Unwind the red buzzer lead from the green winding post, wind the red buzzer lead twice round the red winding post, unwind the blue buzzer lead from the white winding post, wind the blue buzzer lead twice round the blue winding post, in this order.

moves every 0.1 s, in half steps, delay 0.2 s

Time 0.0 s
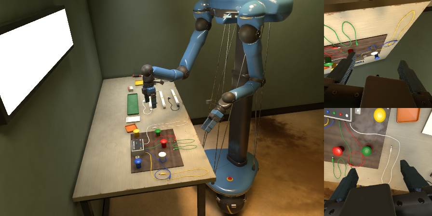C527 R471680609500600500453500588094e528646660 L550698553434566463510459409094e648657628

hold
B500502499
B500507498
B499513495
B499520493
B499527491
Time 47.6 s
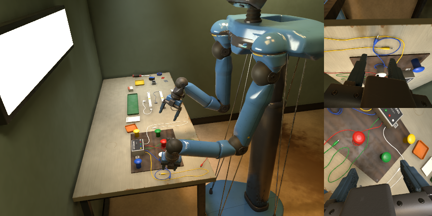C527 R497692589457590494417464543094e586685602 L496718499486589544401483502048e581682491

L504544507500510500500
L501540506500508500500
L498536502500506500500
L496530501500504500500
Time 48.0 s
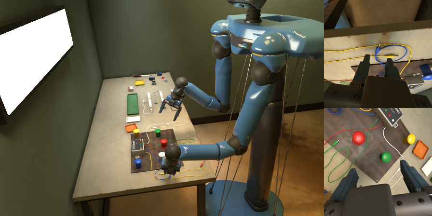C527 R497692589457590494417464543094e586685602 L497728500490589545402484510028e581682491

L498524502
hold
L500508500500500502478
hold
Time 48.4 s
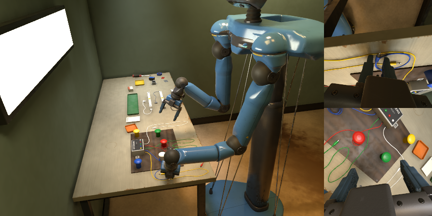C527 R497691589457590494417464543094e586685602 L496733501491589545402484513022e580681491

L500510500500500500500
hold
hold
hold
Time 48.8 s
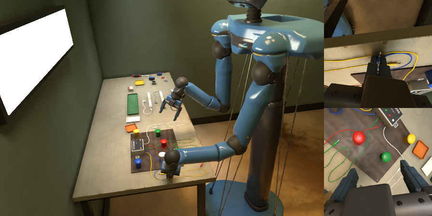C527 R497691589457590494417464543094e586685602 L497733500491589545402484513008e580681491

L496504501
L496492501
L496474501
L496456501500500502500
L494444501501500506500
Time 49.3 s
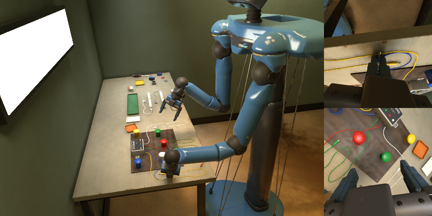C527 R497692589457590494417464543094e586685602 L496733501491589545402483513007e580681491

L490436500502500510500
L488434501501500512500
L488446502501500512500
L491462504502500508500
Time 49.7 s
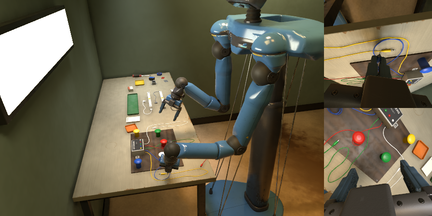C527 R497691589457590494417464543094e586685602 L495721501487588546403479513007e580681491

L496480501
L500492500500500502500
L500498500
hold
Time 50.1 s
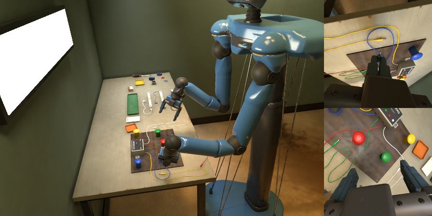C527 R497692589457590494417464543094e586685602 L493712501482587546405473513007e579681491

L500496500
L497476505501498506500
L494450511502498512500
L494424520504500518500
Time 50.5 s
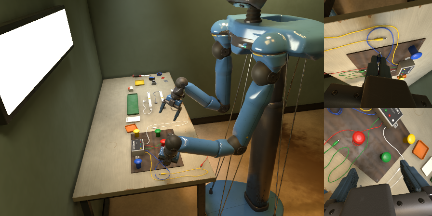C527 R497692589457590494417464543094e586685602 L493712501481587546405472513007e580681491

L495406526507500521500
L498398527509500523500
L497394525509500525500
L496392521509500525500
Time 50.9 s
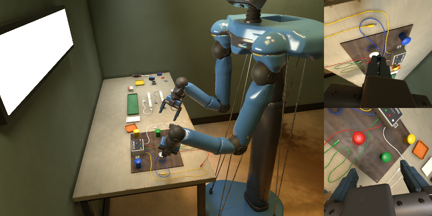C527 R497692589457590494417464543094e586685602 L492696505470582549409460511007e580682491

L493390516511500522500
L480392510510502518500
L461400510510504516500
L436424516506504511500
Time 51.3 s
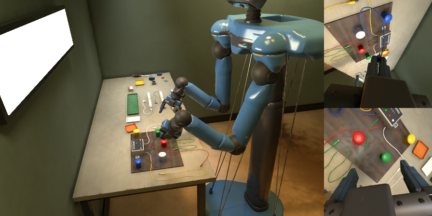C527 R497692589457590494417464543094e586685602 L491672509456572554417444507007e578681491

L416446526503504505500
L415458545503504503500
L425464563502504502500
L450464580500506500500
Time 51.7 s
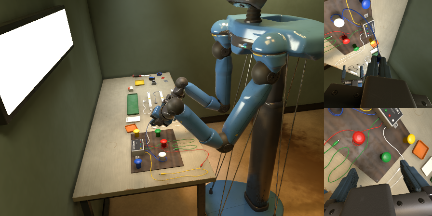C527 R497692589457590494417464543094e586685602 L478655513452565559422437507007e561673489

L472460592500506500500
L500460596504506501500
L526462595507506503500
L552462583507506505500
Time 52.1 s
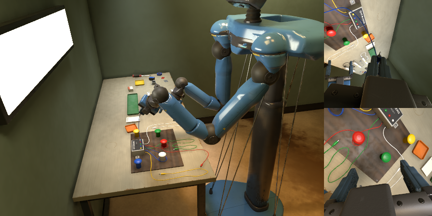C527 R497692589457590494417464543094e586685602 L466647530455565561423437509007e549666495

L573462566509506504500
L590462540513508505500
L597462514514510507500
L597464486516510507500
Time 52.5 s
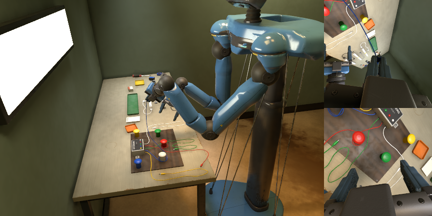C527 R497692589457590494417464543094e586685602 L477638548456560566425435509007e551667503

L590466461518508508500
L572466436518506508500
L552464417516506509500
L525462407512504508500
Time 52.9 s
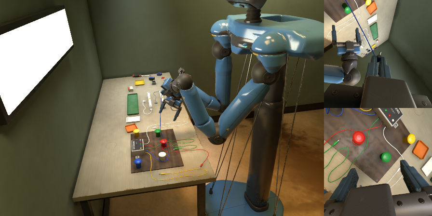C527 R497692589457590494417464543094e586685602 L498630546456549576430429505007e560673499

L500462402508502507500
L472464406505500505500
L449462415501498506500
L429460433499496504500
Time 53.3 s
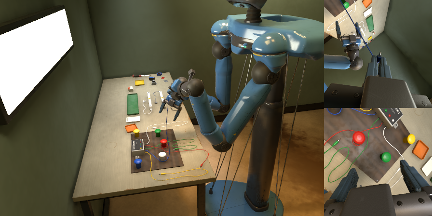C527 R497691589457590494417464543094e586685602 L504622527456539581434425500007e560673486

L415462455497496503500
L406462483494496501500
L404460508492496500500
L409460536491496498500
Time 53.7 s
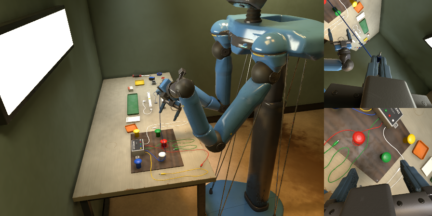C527 R497692589457590494417464543094e586685602 L489614512454538580436423499007e550663477

L423460559493496497500
L445462577496498499500
L466460591
L494460597502500502500
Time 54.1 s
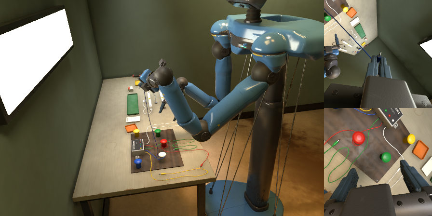C527 R497692589457590494417464543094e586685602 L470605519453543577435424502007e535650482

L520462596505500503500
L547462586509500504500
L566462572511500506500
L584462548512500508500
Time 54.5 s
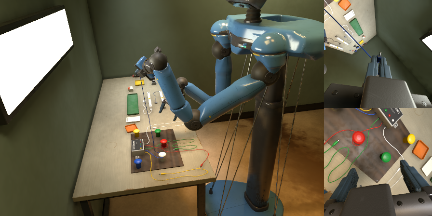C527 R497692589457590494417464543094e586685602 L468597540453542578435424502007e530644495

L595462523514502507500
L597462494511502506500
L591464468509500506500
L578462445509500504500
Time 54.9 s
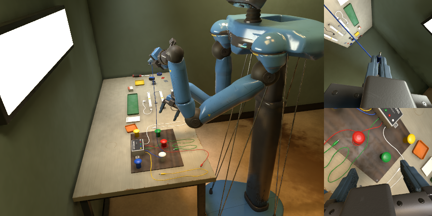C527 R497692589457590494417464543094e586685602 L486588551451532581439421494007e532647502

L562462426507500503500
L536462409505498503500
L511462399502496502500
L491462398498492500500
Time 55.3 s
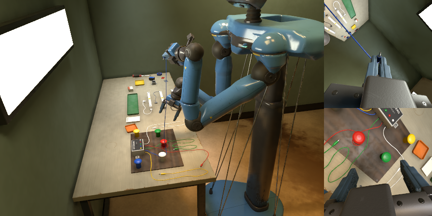C527 R497692589457590494417464543094e586685602 L503580540449525582442419489007e531645491

L476462399496490499500
L467462403496490499500
L463462404496488499500
L459466404496486499500
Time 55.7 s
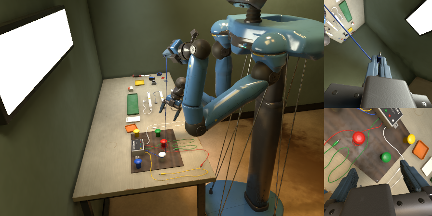C527 R497692589457590494417464543094e586685602 L502572518445525579443419486007e530637470

L457470405495486497500
L455476403497486497500
L453484402497486497500
L455498405499488496500
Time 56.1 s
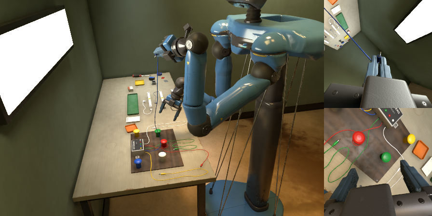C527 R497692589457590494417464543094e586685602 L492564497438529573443419484007e532627455

L461510412499488496500
L471518431500490498500
L482520453500492498500
L491514477
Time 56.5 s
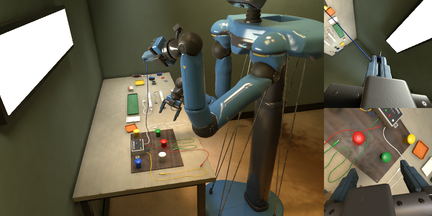C527 R497692589457590494417464543094e586685602 L482564476433531567442421480007e536623446

L499504496
hold
hold
hold
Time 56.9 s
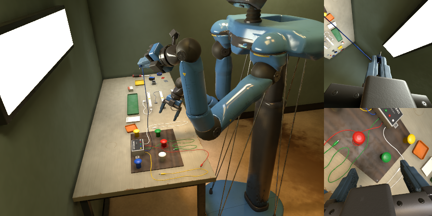C527 R497692589457590494417464543094e586685602 L480566469431532565442421478007e538624444

hold
hold
hold
hold
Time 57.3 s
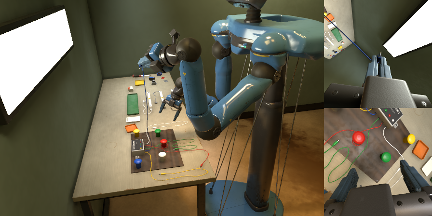C527 R497692589457590494417464543094e586685602 L480566470431532565442421478007e538624444

hold
hold
hold
hold
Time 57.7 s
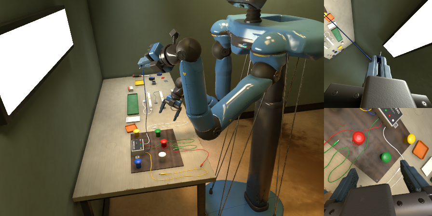C527 R497692589457590494417464543094e586685602 L480566470431532565442421478007e538624444

L497518484500496498500
L495542468500494498500
L500568461501490496500
L504590462501486494500
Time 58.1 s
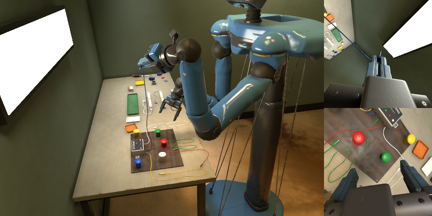C527 R497692589457590494417464543094e586685602 L480568468430533564442422477007e538625444

L508602472499486494500
L510606481498486492500
L508608488499486488500
L505610493499486486500
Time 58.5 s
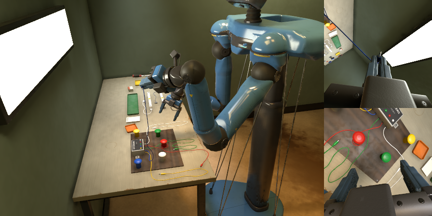C527 R497692589457590494417464543094e586685602 L480587460426535557442424472007e546640446

L498612498499486484500
L490612500500486482500
L478606503500486480500
L464602504499484478500
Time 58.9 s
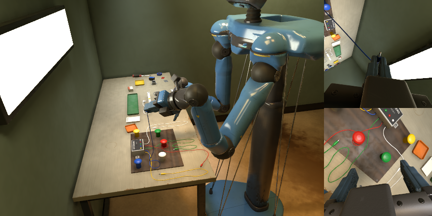C527 R497692589457590494417464543094e586685602 L481611459424543549438429466007e555656454

L448594507499484478500
L435586510499484478500
L425578512499484478500
L419570513500484480500
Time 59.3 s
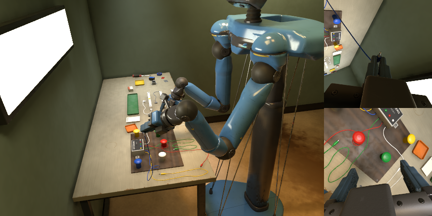C527 R497692589457590494417464543094e586685602 L473634460427555541432440458007e557664464

L414564516498482482500
L412558519499482484500
L415556524501482485500
L416558530503482487500
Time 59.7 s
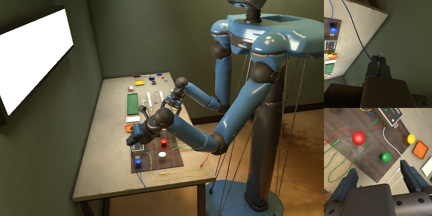C527 R497692589457590494417464543094e586685602 L455651463433567532428452450007e551662471

L422562535504482489500
L427564540502480491500
L434568547502480491500
L444572553505482493500
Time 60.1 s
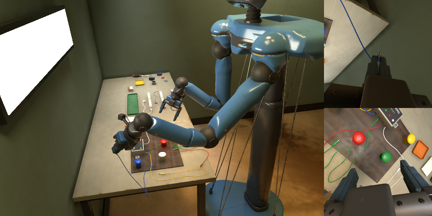C527 R497692589457590494417464543094e586685602 L437665470437574525430461440007e543657477

L453574557505482493500
L461578559505482493500
L472580563507482492500
L483580565507482492500
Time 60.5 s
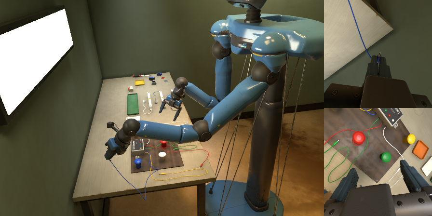C527 R497692589457590494417464543094e586685602 L425682481440578518436467430007e537653484

L496578566505482493500
L506576566505482495500
L516572564507482494500
L525568562507484494500
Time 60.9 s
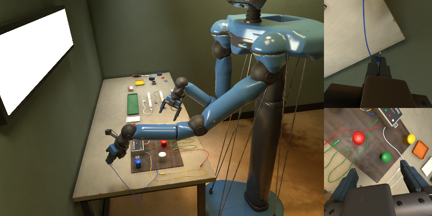C527 R497692589457590494417464543094e586685602 L421700495443581513444474421007e535651492

L529564557505486495500
L532560555503486495500
L534556552503486495500
L532552553503488495500
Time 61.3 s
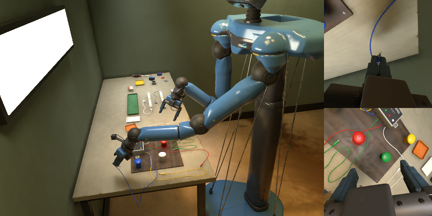C527 R497692589457590494417464543094e586685602 L426716509445583510454479414007e538655500

L523538561
L519520570500502498500
L523510571497506497500
L534506564495506497500
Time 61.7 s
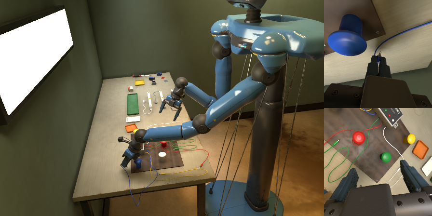C527 R497692589457590494417464543094e586685602 L433727521447584507460482410007e541658506

L548502553495506497500
L560500542497506495500
L569498524497506495500
L573500507497504495500
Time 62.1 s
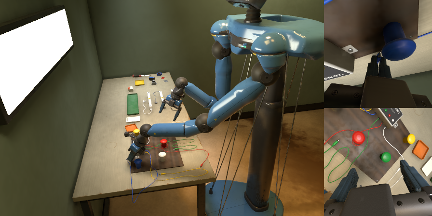C527 R497692589457590494417464543094e586685602 L441728535449586506456481412007e547662512

L573502489497504495500
L568498471495504497500
L556494453493506497500
L545492441491508498500
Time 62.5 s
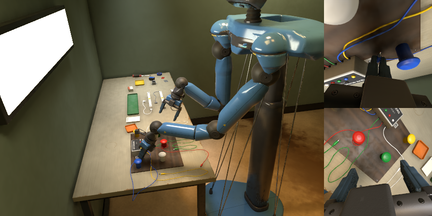C527 R497692589457590494417464543094e586685602 L457728537453588506452480415007e561672510

L535484433487514499500
L528478431483522497500
L526470429479528496500
L527462427475532497500
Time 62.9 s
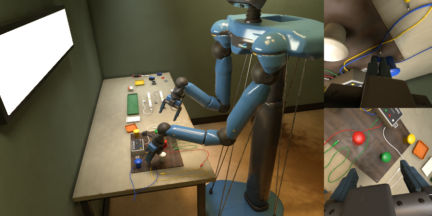C527 R497692589457590494417464543094e586685602 L467726525454589503446475420007e572678505

L532456422473536498500
L537454414471540498500
L543456411471542498500
L543456411473540498500
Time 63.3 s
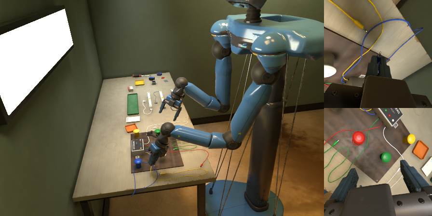C527 R497692589457590494417464543094e586685602 L473718509455589499428463441007e577681500

L540456410472540496500
L540456408472540496500
L538456408474538495500
L534454409474538495500
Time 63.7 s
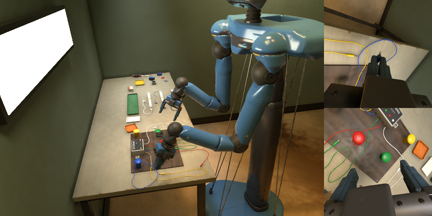C527 R497692589457590494417464543094e586685602 L482708489455589494414455475007e584683496

L531454407472540496500
L531452407471540496500
L532450409471542496500
L532448409468542494500
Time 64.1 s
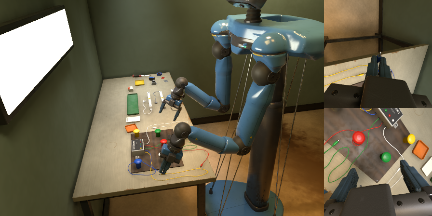C527 R497692589457590494417464543094e586685602 L490698468455589490411456511007e585683491

L530448410466544495500
L532448411466544495500
L532450418468542494500
L529456426470538494500
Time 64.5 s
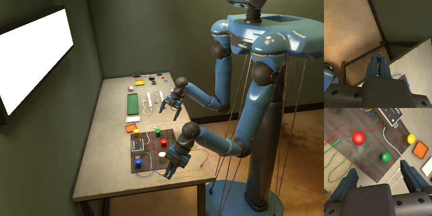C527 R497692589457590494417464543094e586685602 L496687448453587484420465549007e583682486

L525460435474534495500
L523466444478530494500
L519472453483524495500
L515480464487518497500
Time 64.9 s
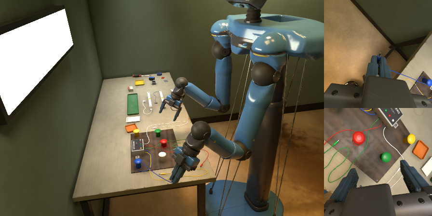C527 R497692589457590494417464543094e586685602 L503677431450584480438482576007e581680478

L508488480493510497500
hold
hold
hold
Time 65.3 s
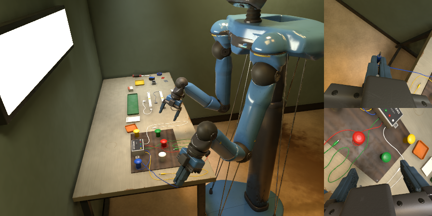C527 R497692589457590494417464543094e586685602 L506672423449584479449491586007e579678474

hold
hold
L486512503496506499500
L473526506489514498500
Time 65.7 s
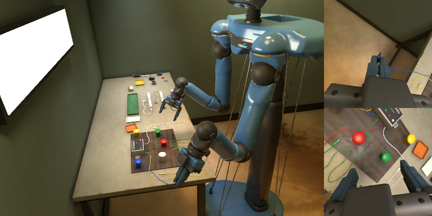C527 R497692589457590494417464543094e586685602 L506672423450584479449491586007e579678474

L465534507487518495500
L461536508489520494500
L459538509489522494500
L457540511488524492500
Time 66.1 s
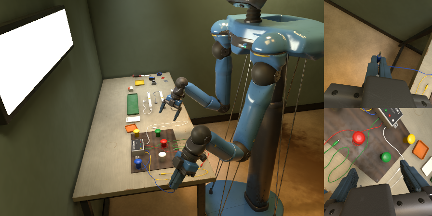C527 R497692589457590494417464543094e586685602 L500678425450584478459499591007e579679475

L452542514488526490500
L448544517488528490500
L443544522486532491500
L440544527485534489500
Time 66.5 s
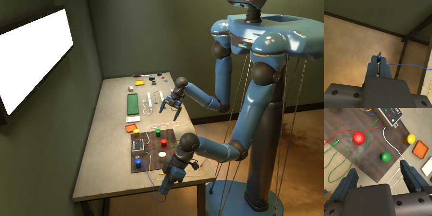C527 R497692589457590494417464543094e586685602 L489688427451585480477510597007e576678477

L436546536485536489500
L430544546486538491500
L426542557484542491500
L425538563482544492500
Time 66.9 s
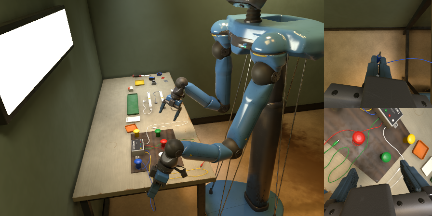C527 R497692589457590494417464543094e586685602 L476698435453587483505522598007e570676478

L427534569480546494500
L428530575481548496500
L428528577481548496500
L431528578479548496500
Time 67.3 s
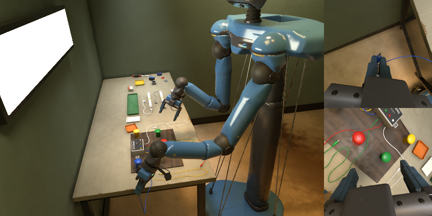C527 R497692589457590494417464543094e586685602 L459707449453587487538534586007e562673481

L431528580479550496500
L433526582479550496500
L436524583479550498500
L441526588479552498500
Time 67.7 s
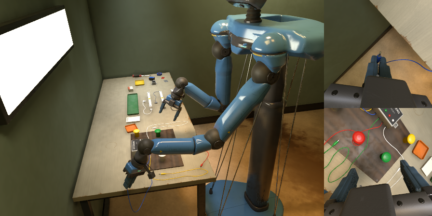C527 R497692589457590494417464543094e586685602 L444713467452587490567544560007e552667486

L450526592479552498500
L459526597478550501500
L473524602480548504500
L487522605481546506500
